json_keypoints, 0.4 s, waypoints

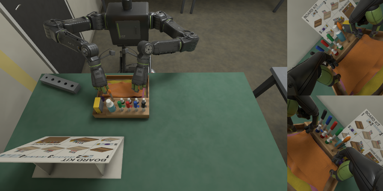R 553 -106 84, -2 0 -100, 96 29 -2, 24, tips 15 27 124, 24 66 126, 7 66 125, -10 40 66, -21 40 59. L 545 75 88, -1 -1 -100, -96 29 1, 25, tips 15 -27 124, 24 -67 125, 6 -67 125, -10 -40 66, -21 -39 60. Base. Camera 1007 129 760, -51 -3 -86, -1 100 -2
{"right": {"points": [555.0, -105.2, 203.9, 531.4, -112.2, 84.3, 573.9, -99.1, 83.5], "thumb": [14.9, 26.9, 124.3], "index": [24.0, 66.4, 125.6], "middle": [6.5, 66.4, 125.4], "ring": [-10.1, 40.1, 65.7], "little": [-21.2, 39.5, 59.2]}, "left": {"points": [546.2, 75.9, 207.7, 523.2, 81.0, 87.9, 566.1, 68.2, 87.5], "thumb": [15.2, -26.9, 123.9], "index": [23.5, -66.8, 124.9], "middle": [6.1, -66.5, 125.0], "ring": [-10.0, -40.1, 66.1], "little": [-21.4, -39.1, 59.7]}, "base": [0.0, 0.0, 0.000]}

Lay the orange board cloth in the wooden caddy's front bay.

{"right": {"points": [552.6, -105.2, 219.2, 530.1, -112.5, 99.4, 573.2, -99.2, 99.0], "thumb": [14.9, 27.2, 124.3], "index": [23.8, 67.0, 125.0], "middle": [6.4, 66.7, 125.8], "ring": [-10.2, 40.2, 65.4], "little": [-20.9, 39.6, 59.3]}, "left": {"points": [543.8, 75.3, 223.0, 521.7, 80.7, 103.1, 564.6, 67.9, 103.0], "thumb": [15.3, -27.1, 123.8], "index": [24.0, -67.5, 124.9], "middle": [6.3, -66.6, 124.8], "ring": [-10.3, -40.4, 65.4], "little": [-20.8, -38.7, 60.0]}, "base": [0.1, 0.2, 0.000]}
